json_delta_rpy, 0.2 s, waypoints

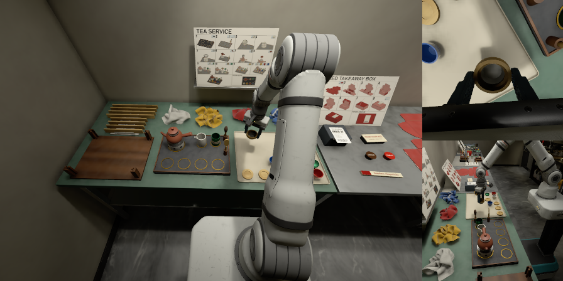R 590 -47 142, 0 0 -100, 51 86 0, 56. Base. Camera 0 152 806, 63 1 -78, 2 -100 0

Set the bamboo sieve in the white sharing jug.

{"arm": {"position": {"x": 4.0, "y": 53.1, "z": 6.7}, "rotation": {"roll": 0.3, "pitch": 0.0, "yaw": 0.1}, "grip": 0.44}, "base": {"forward": 0.2, "left": 0.0, "turn_left": 0.0}}
